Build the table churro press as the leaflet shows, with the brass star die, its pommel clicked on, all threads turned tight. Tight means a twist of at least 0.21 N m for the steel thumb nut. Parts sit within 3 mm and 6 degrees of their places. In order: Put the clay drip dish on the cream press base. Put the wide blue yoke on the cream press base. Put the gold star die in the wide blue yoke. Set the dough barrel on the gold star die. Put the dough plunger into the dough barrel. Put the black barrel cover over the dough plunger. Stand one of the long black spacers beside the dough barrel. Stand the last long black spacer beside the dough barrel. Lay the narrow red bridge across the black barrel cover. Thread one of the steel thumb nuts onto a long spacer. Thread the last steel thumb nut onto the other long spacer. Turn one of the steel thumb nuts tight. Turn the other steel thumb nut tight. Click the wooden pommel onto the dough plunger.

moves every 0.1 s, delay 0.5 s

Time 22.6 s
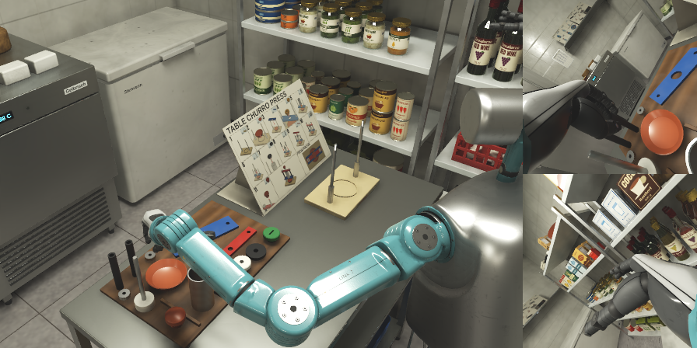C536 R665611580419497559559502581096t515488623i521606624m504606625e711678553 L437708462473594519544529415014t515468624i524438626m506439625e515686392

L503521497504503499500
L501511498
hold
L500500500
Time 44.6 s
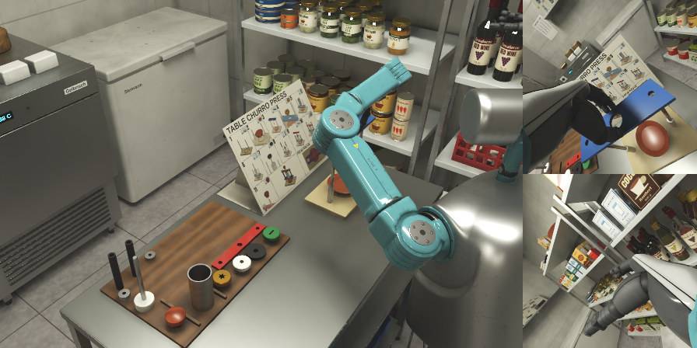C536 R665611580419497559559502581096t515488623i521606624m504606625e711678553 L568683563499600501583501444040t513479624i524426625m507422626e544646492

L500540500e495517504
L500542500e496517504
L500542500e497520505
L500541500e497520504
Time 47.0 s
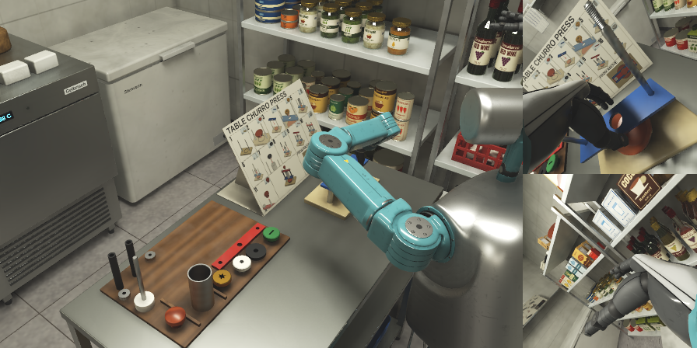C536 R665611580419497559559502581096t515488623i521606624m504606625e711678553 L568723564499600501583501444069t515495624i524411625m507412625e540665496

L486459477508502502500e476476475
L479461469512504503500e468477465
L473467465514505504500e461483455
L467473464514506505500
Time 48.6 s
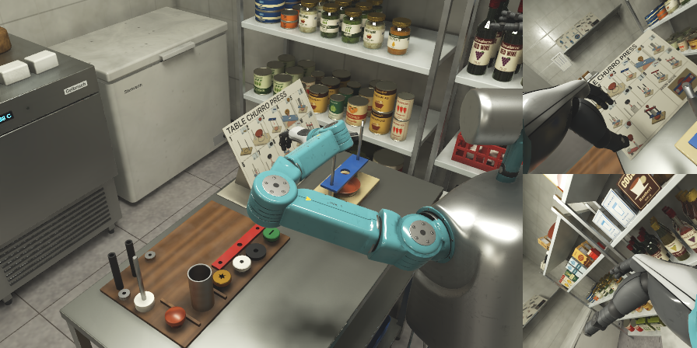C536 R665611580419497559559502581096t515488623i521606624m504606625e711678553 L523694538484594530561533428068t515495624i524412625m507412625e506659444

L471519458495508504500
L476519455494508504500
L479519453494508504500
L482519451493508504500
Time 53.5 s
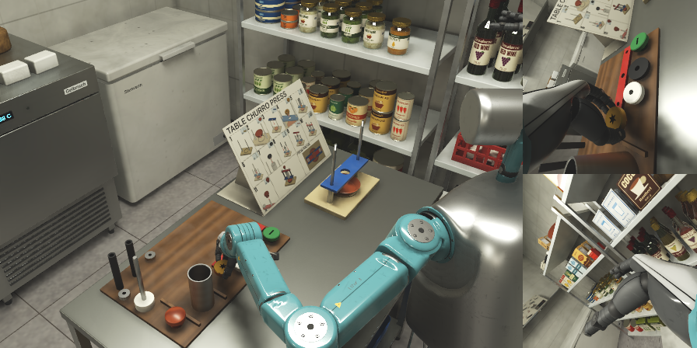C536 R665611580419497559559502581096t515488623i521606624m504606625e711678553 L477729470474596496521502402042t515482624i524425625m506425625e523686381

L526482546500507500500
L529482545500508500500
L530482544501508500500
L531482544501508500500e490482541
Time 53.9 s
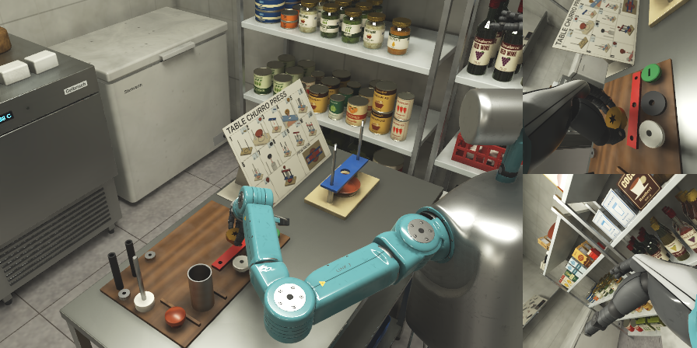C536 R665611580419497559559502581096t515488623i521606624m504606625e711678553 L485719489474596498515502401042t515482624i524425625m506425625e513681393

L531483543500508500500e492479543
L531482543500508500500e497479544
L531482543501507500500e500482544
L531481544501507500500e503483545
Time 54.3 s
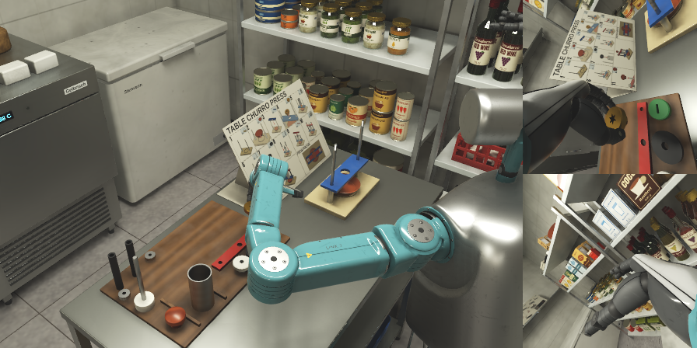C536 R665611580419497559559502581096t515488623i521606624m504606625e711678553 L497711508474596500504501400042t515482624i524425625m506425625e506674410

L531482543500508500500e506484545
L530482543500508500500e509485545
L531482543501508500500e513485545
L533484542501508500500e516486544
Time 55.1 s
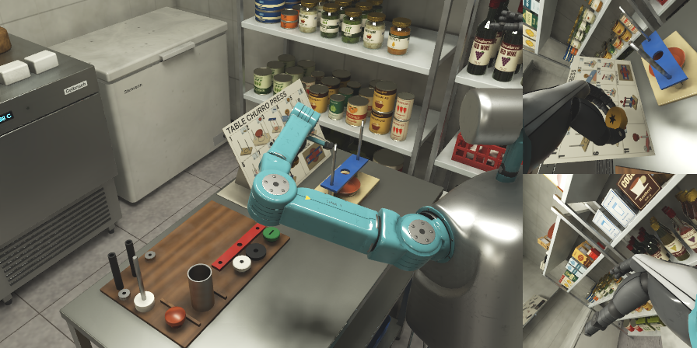C536 R665611580419497559559502581096t515488623i521606624m504606625e711678553 L525697544475597506481501402042t515482624i524425625m506425625e506659448

L550511513501507500500e516500523
L546524504500506500500e511504518
L541533497500505500500e507507513
L530542495500503500500
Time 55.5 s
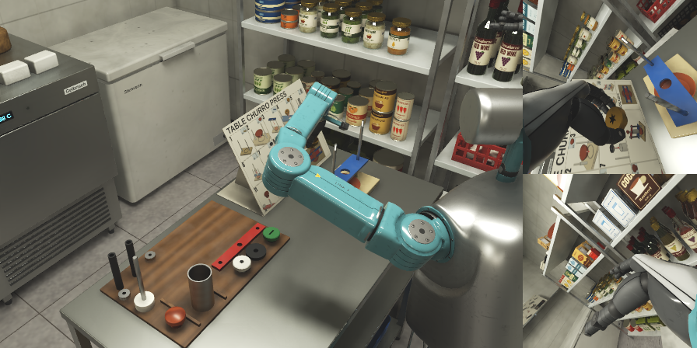C536 R665611580419497559559502581096t515488623i521606624m504606625e711678553 L541692561476597509470501405042t515482624i524425625m506425625e515654466

L519542496501502500500
L510535497
L504524498
L501511499
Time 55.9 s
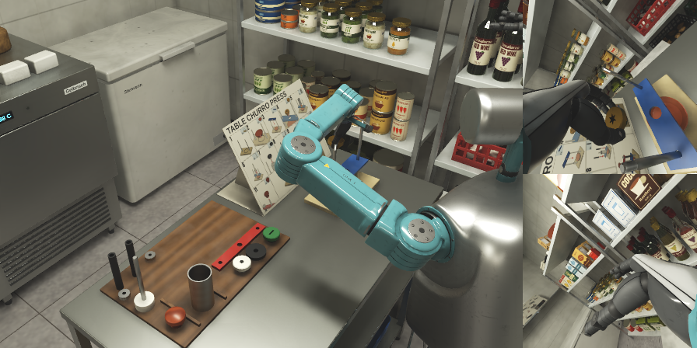C536 R665611580419497559559502581096t515488623i521606624m504606625e711678553 L561699565476597511462501408042t515482624i524425625m506425625e522654477

hold
hold
hold
L500500500498500499500
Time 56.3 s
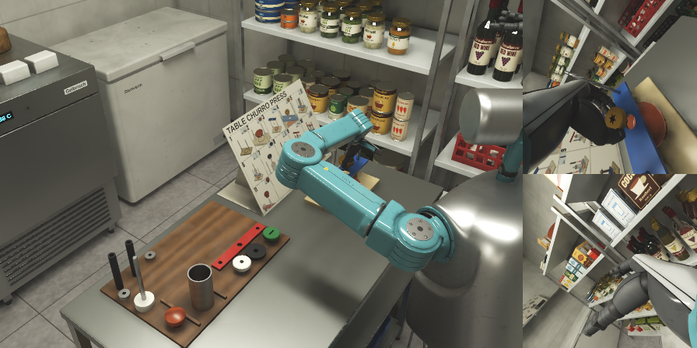C536 R665611580419497559559502581096t515488623i521606624m504606625e711678553 L568715563476596513459502409042t515482624i524425625m506425625e522660480

L499501500497500497500
L500503500
L500505500499500499500
L500506500
L500507500
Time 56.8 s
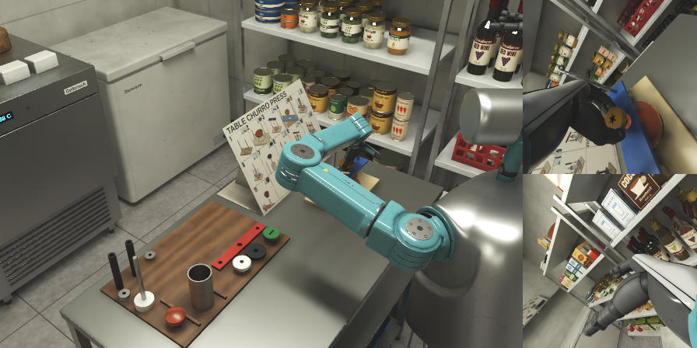C536 R665611580419497559559502581096t515488623i521606624m504606625e711678553 L569717563477596513459502409042t515482624i524425625m506425625e522662481

L500507500
L500507500
L500504500
hold
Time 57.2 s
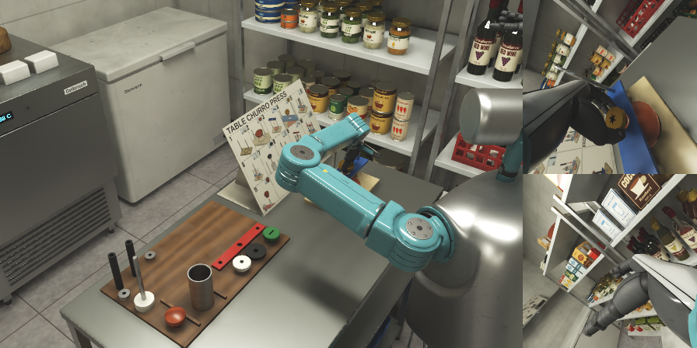C536 R665611580419497559559502581096t515488623i521606624m504606625e711678553 L569718563479597510459500409042t515482624i524425625m506425625e522663481

hold
L500502499t500484497i499508499m501508498
Lt500495500i500503500m500503500
Lt500501500i500499500m500499500
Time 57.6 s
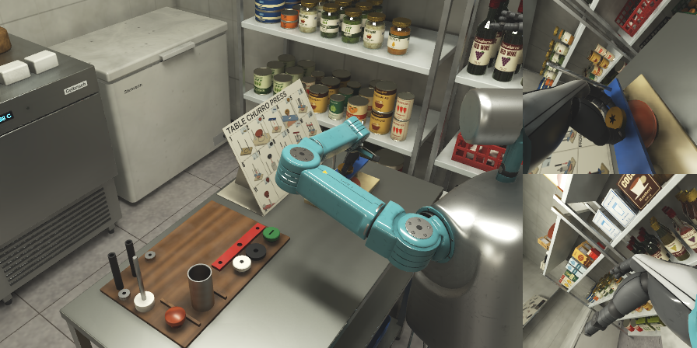C536 R665611580419497559559502581096t515488623i521606624m504606625e711678553 L568722563479597509459500409042t515482624i524425625m506425625e522665481

L500500500t500501500i500499500
L500491500t500501500i500497500m500498500e501492499
L500481498t500502500i500497500m500497500e500486496
L500473488501500499500t500505500i500494500m500494500
L498470476502501498500t500510500i500489500m500489500
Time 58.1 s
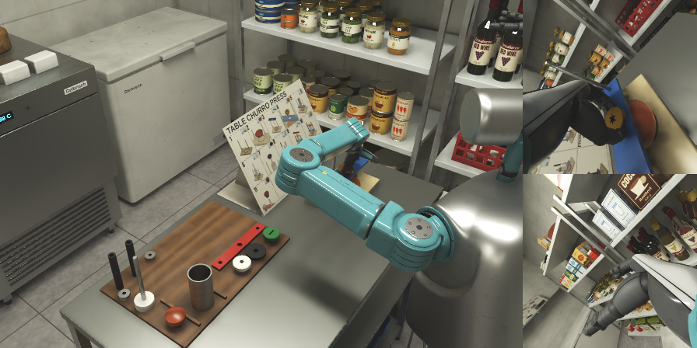C536 R665611580419497559559502581096t515488623i521606624m504606625e711678553 L568722563479597510459501409043t515483624i524425625m506425625e522665481

L491468467505501496500t500511500i500489500m500489500
L482467462508501495500i500492500
L470467466511502494500t500504500i500496500
L460470475512502495500e477505441
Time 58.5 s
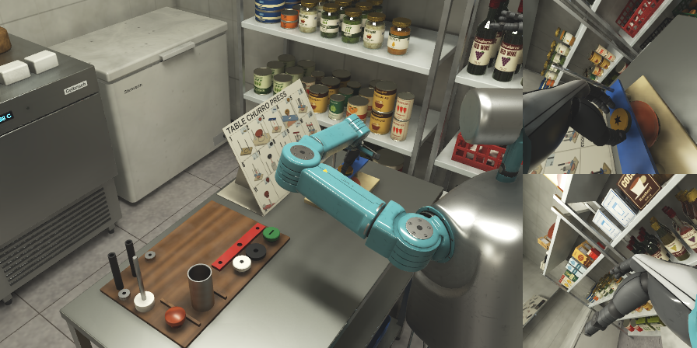C536 R665611580419497559559502581096t515488623i521606624m504606625e711678553 L568718563479597510459500409047t515485624i524423625m506423625e522662481

L452474487509502497500
L448477497506501499500
L446480505503501502500
L446482509501500503500
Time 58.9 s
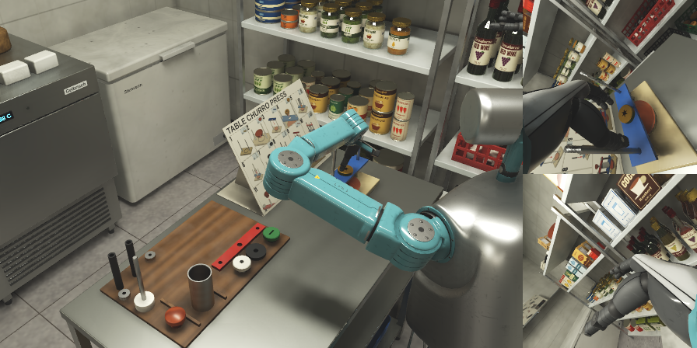C536 R665611580419497559559502581096t515488623i521606624m504606625e711678553 L564705551484597517459509409069t515495624i524411625m506411625e513659466

L447483511499500504500
L447484511499500505500
L447485511500500505500
L446486510500500504500e503495513
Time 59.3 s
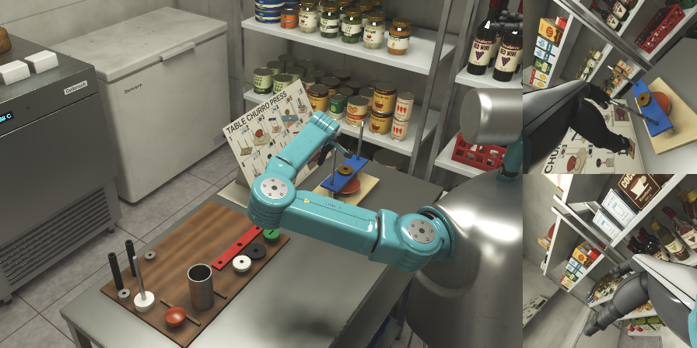C536 R665611580419497559559502581096t515488623i521606624m504606625e711678553 L545693545490595531457524413072t515497624i524410625m506410625e505661446

L445486509500500504500
L445486508499500505500
L445489504499500505500
L445489498499499504500
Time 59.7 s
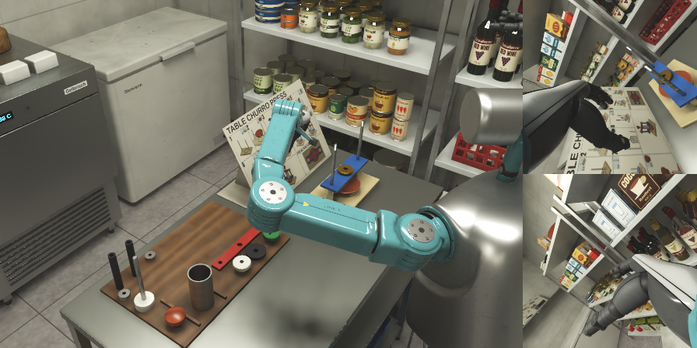C536 R665611580419497559559502581096t515488623i521606624m504606625e711678553 L523685550486594531455522413072t515497624i524410625m506410625e505662446

L450491487499499504500
L459494476498500504500
L471497462497500503500e494497479
L482501451497499503500e488501459
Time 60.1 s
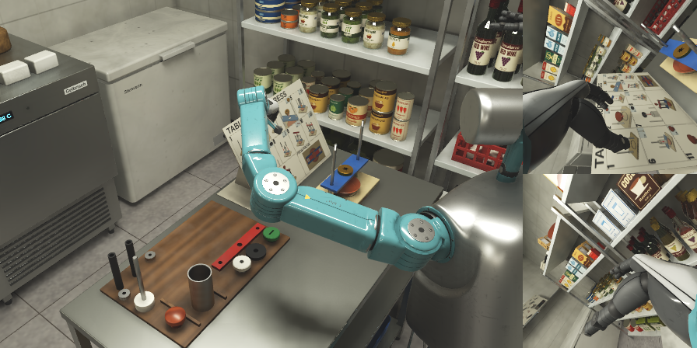C536 R665611580419497559559502581096t515488623i521606624m504606625e711678553 L500679555481593531454519414072t515497624i524410625m506410625e508660454

L493504444496499502500e486508446
L501507443496500501500e489511446
L506508444496500501500e494512446
L508510445496500500500e498513449
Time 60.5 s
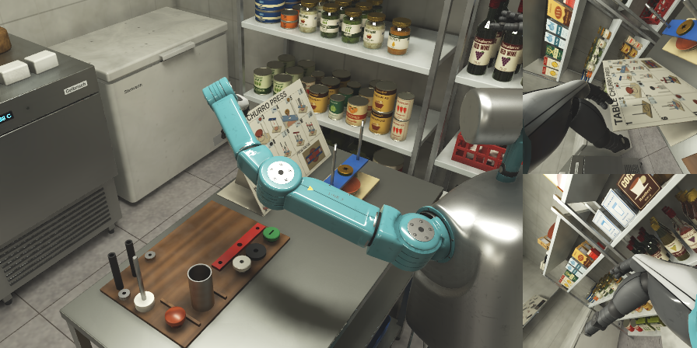C536 R665611580419497559559502581096t515488623i521606624m504606625e711678553 L479676550476593529452515413072t515497624i524410625m506410625e510658460

L509511445496500500500
L510511445496501500500
L509512445496501500500
L507513445495500500500
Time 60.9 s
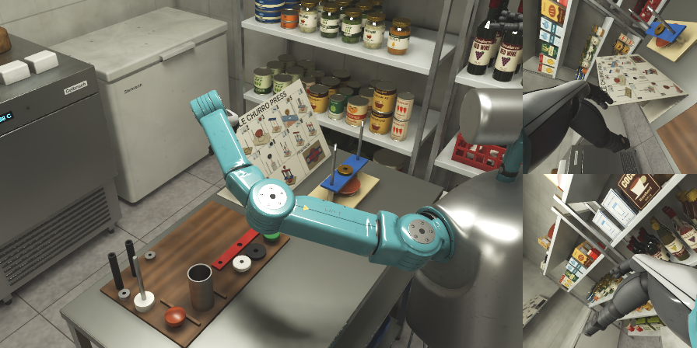C536 R665611580419497559559502581096t515488623i521606624m504606625e711678553 L474677528473593525452510413072t515497624i524410625m506410625e505661440

L504515445495500500500
L500517445496500499500
L495519446499501498500
L490520447501501497500e516518470
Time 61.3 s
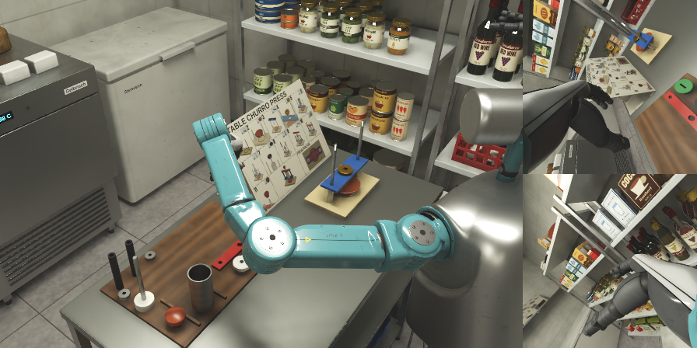C536 R665611580419497559559502581096t515488623i521606624m504606625e711678553 L477682504471594520452505412072t515497624i524410625m506410625e504668418

Re499500500 L484522450503501496500e515518476
L480525453503501497500
L478529459503501498500
L479532467
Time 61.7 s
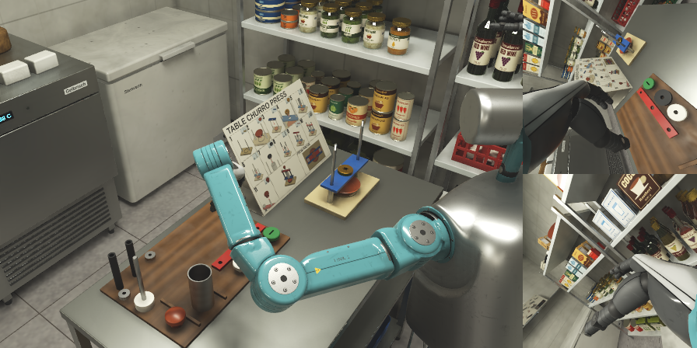C536 R665611580419497559559502581096t515488623i521606624m504606625e711678553 L478688481471594515452499412072t515497624i524410625m506410625e509675401

L485528480
L492521490500500500500
L497511496
L499504499
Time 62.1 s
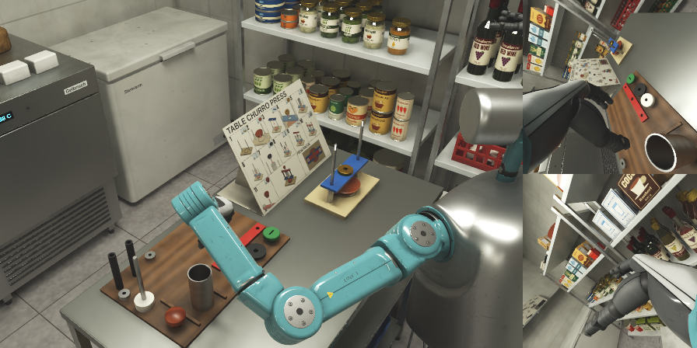C536 R665611580419497559559502581096t515488623i521606624m504606625e711678553 L471697460475595519451505413072t515497624i524410625m506410625e516682390

hold
hold
L500508500
L500517500
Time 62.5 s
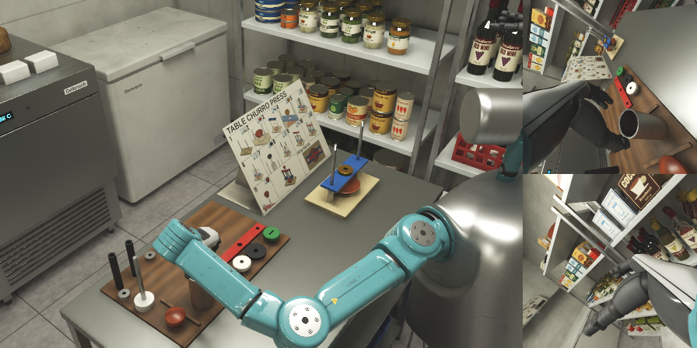C536 R665611580419497559559502581096t515488623i521606624m504606625e711678553 L465709450477595521450507414072t515497624i524410625m506410625e518684387

L500522500
L500523500e503507498
L500521500
L500517500
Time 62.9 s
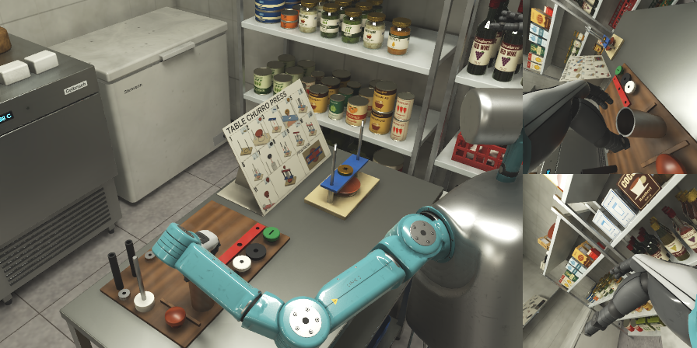C536 R665611580419497559559502581096t515488623i521606624m504606625e711678553 L464710450477595521450507414072t515497624i524410625m506410625e518685387

L500512500
L500508500
L500504500
hold
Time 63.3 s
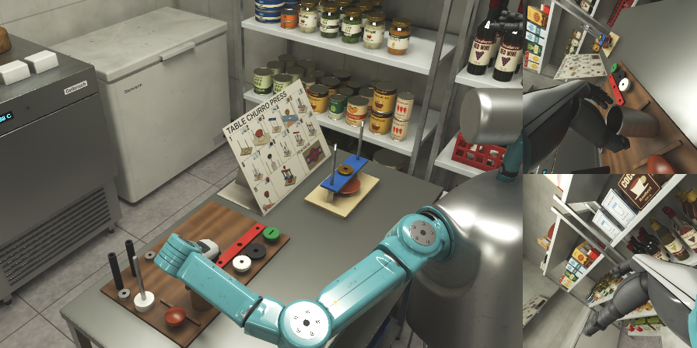C536 R665611580419497559559502581096t515488623i521606624m504606625e711678553 L464718450477595521450507414072t515497624i524410625m506410625e519686385

hold
hold
Lt500495500i500505500m501505500
hold
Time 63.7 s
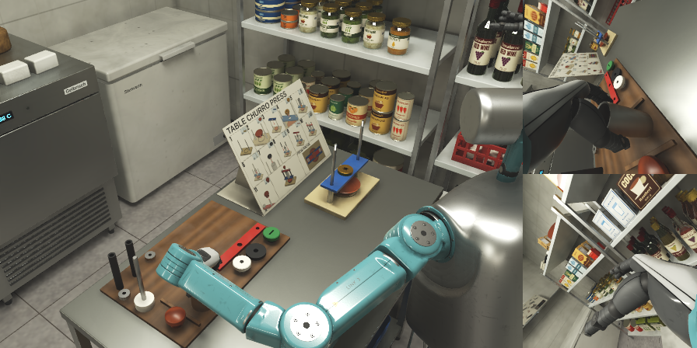C536 R665611580419497559559502581096t515488623i521606624m504606625e711678553 L464724450477595521450507414072t515497624i524410625m506410625e520687385

Lt500495500i500505500m500505500
Lt500496500i500505500m500505500
Lt500496500i500505500m500505500
Lt500496500i500505500m500505500
Lt500496500i500505500m500505500
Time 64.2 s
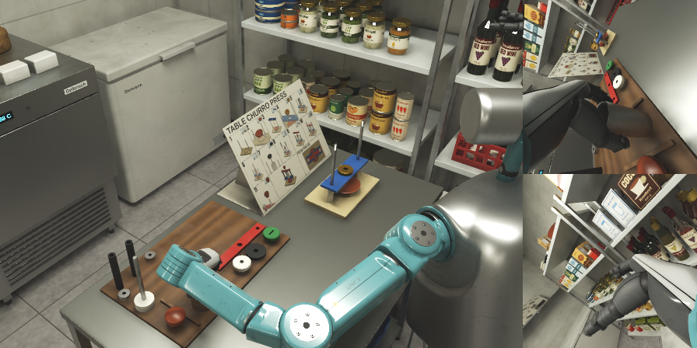C536 R665611580419497559559502581096t515488623i521606624m504606625e711678553 L464724450477595521450507414071t515496624i524411625m506411625e520688385

Lt500496500i500505500m500501500
Lt500494500i500503500m500503499
Lt501478497i499510499m500510498
Lt503464491i498517497m499518495
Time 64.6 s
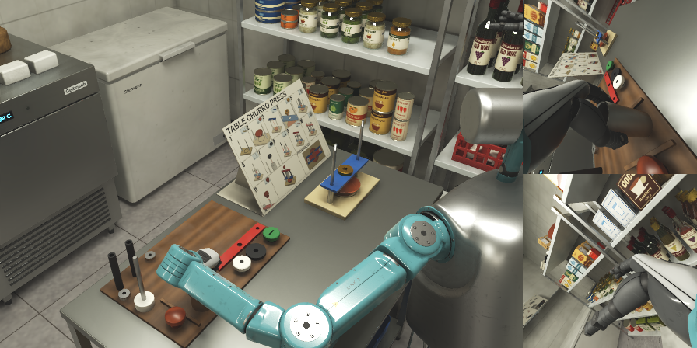C536 R665611580419497559559502581096t515488623i521606624m504606625e711678553 L464724450477595521450507414057t515490624i524418625m507418625e520688385

Lt503460489i498520496m499520494
L501495500t504459488i498522496m499522494
L501487502
L506478510
L515473522t503459487i498521495
L523473532500501500500
L528477540
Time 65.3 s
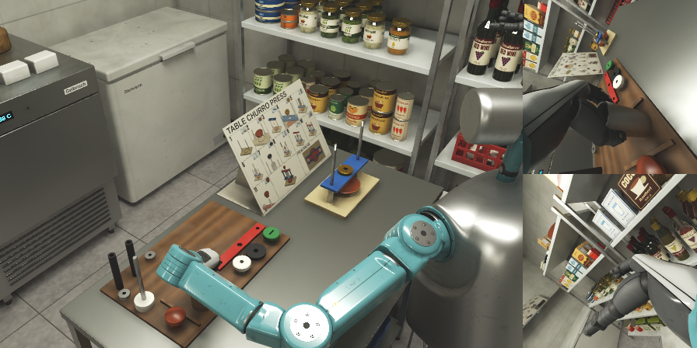C536 R665611580419497559559502581096t515488623i521606624m504606625e711678553 L464724450477595521450507414050t515486624i524421625m506421625e520688385

L531481544501501500500e494497507
L532483545501502500500e491497511
L533485545500503500500
L533486544500503500500
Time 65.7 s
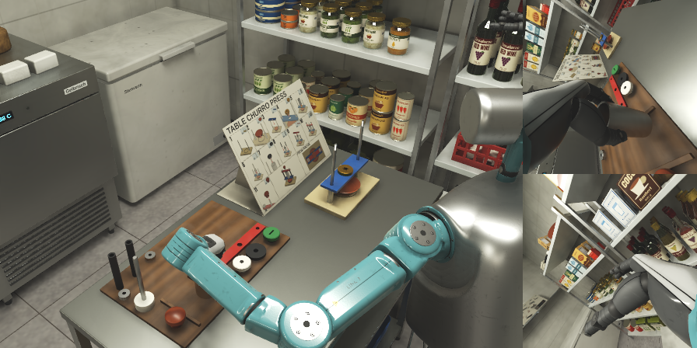C536 R665611580419497559559502581096t515488623i521606624m504606625e711678553 L469716456477595521450507414050t516486625i524422625m506422625e519686385

L533486544501503499500
L533486544501503499500
L534486544501503500500
L534486544501503500500
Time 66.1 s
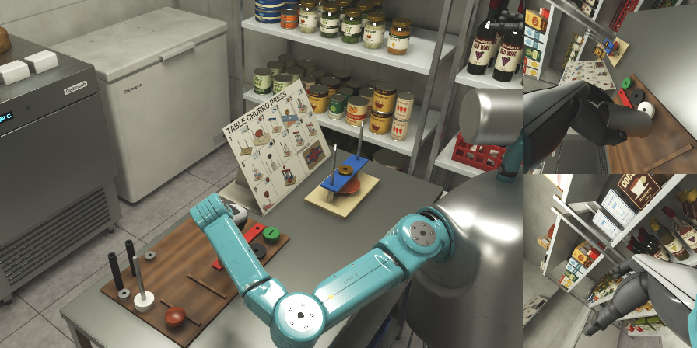C536 R665611580419497559559502581096t515488623i521606624m504606625e711678553 L482708474477595521448506415050t516486625i524422625m506422625e517684388

L533486545501503500500
L532486545500503500500
L531486545500503500500e489481542
Re501499499 L531486546e492478542
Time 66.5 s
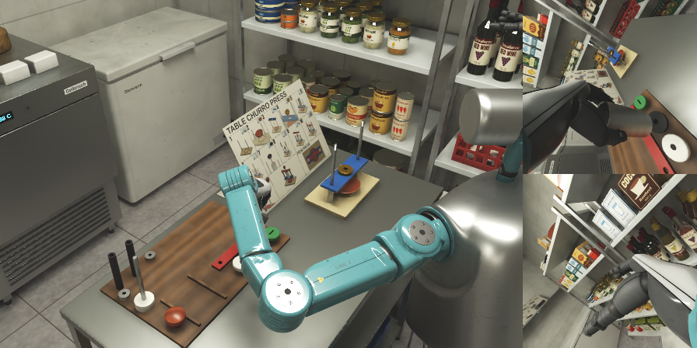C536 R665611580419497559559502581096t515488623i521606624m504606625e711678553 L497703492478595522445507417050t516486625i524422625m506422625e511679397

L530486546501502500500
L529486547501503500500t502459487
L529487547501503500500
L530487546501503500500e506481548
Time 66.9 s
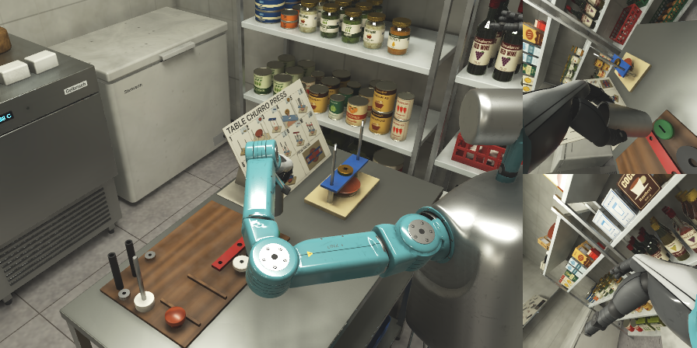C536 R665611580419497559559502581096t515488623i521606624m504606625e711678553 L511698511479595523441506419050t516486625i524422625m506422625e505672412

L532487545501503500500e510480548
L534488544500503500500
L537490542501502500500
L541492538501502500500
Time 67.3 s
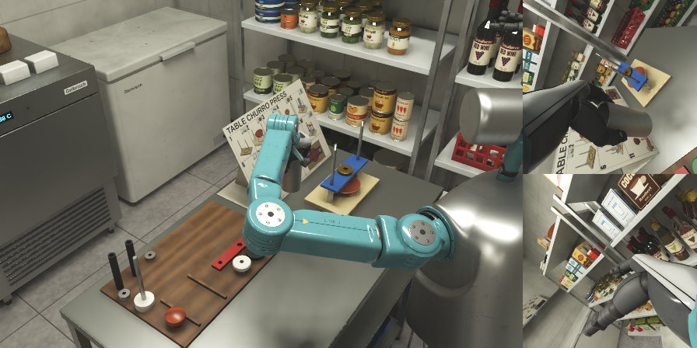C536 R665611580419497559559502581096t515488623i521606624m504606625e711678553 L524692531480595524438507422050t516486625i524422625m506422625e504663431

L545497531501502500500e520487538
L549503524501502501500
L546512516
L538524508500501500500
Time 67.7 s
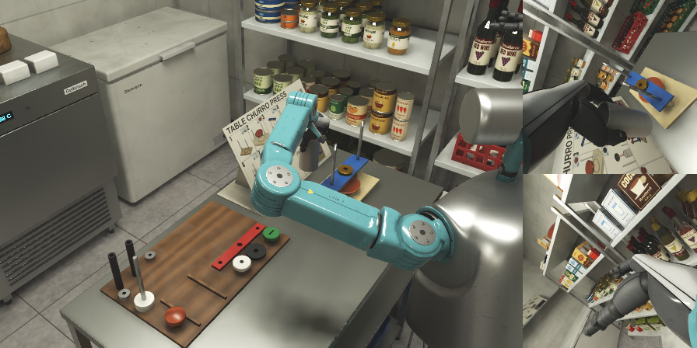C536 R665611580419497559559502581096t515488623i521606624m504606625e711678553 L539688550481595524435506424050t515486625i524422625m506422625e508656452

L525528502
L513525500e501505505
L505516500e500503501
hold
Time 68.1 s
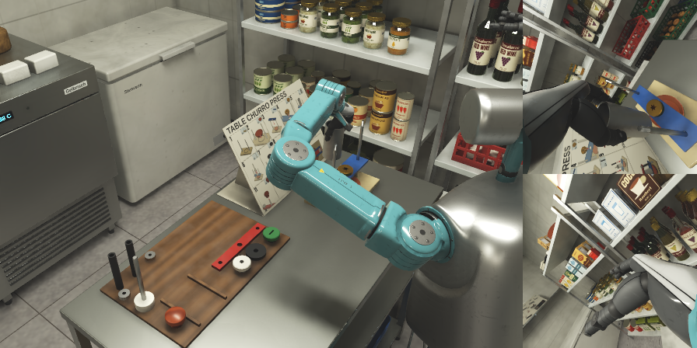C536 R665611580419497559559502581096t515488623i521606624m504606625e711678553 L559688562481595525433507426050t515486625i524422625m506422625e517651468

L500500499
hold
hold
hold
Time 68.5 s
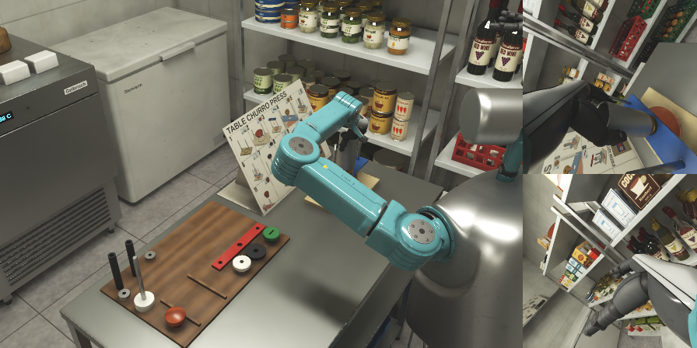C536 R665611580419497559559502581096t515488623i521606624m504606625e711678553 L568699563481595525433506426050t515486625i524422625m506422625e520653474

L500502500501500500500
L500506500
L500508500
L501507500
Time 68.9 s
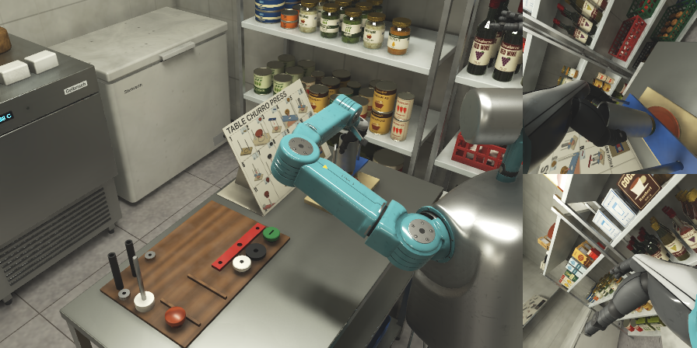C536 R665611580419497559559502581096t515488623i521606624m504606625e711678553 L568700563482595525433507426050t515486625i524422625m506422625e520653474

L501506499
L500504499
L500502500
hold
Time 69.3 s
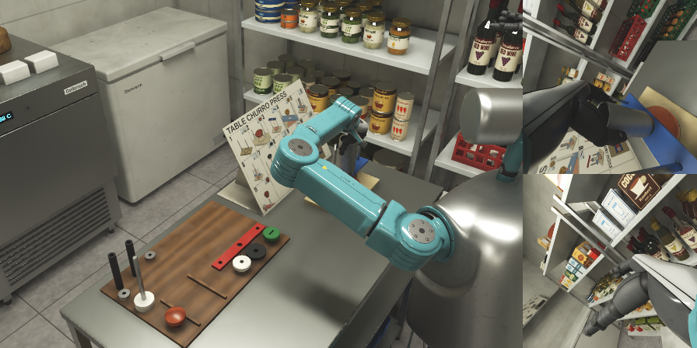C536 R665611580419497559559502581096t515488623i521606624m504606625e711678553 L568702563482595526433507426050t515486625i524422625m506422625e520654474

hold
hold
L500501500t501478496i498511498m501511497
Lt501500500i500501500m500501500
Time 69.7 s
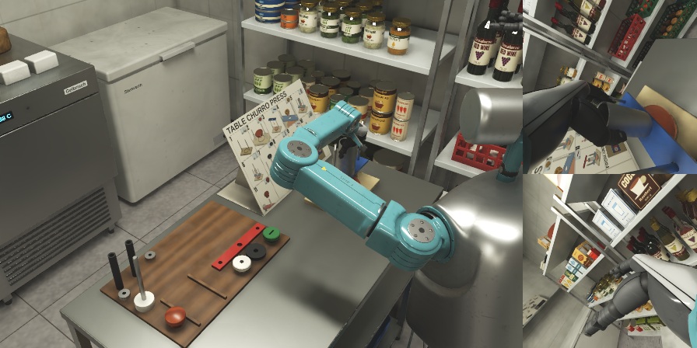C536 R665611580419497559559502581096t515488623i521606624m504606625e711678553 L568705563482595526433507426050t515486624i524422625m506422625e519655474

Lt500501500i500499500m500499500
Lt500501500i500498500m499499500
Lt500501500i500498500m500498500
Lt500502500i500498500m500498500
Lt501508500i500492500m500492500
Li500490500m501490500
Lt501505500i500493500m501493500
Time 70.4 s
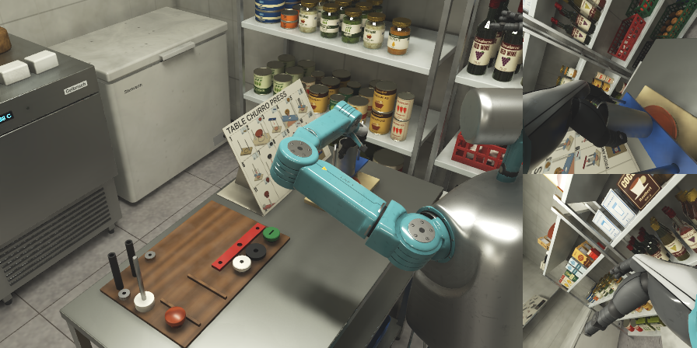C536 R665611580419497559559502581096t515488623i521606624m504606625e711678553 L568705563482595526433507426055t514489624i524420625m506420626e519655475

Lt500501500i500499500m501499500
L500494500t500499500
L500485500
L500473500t500499500
L499462499e504484496
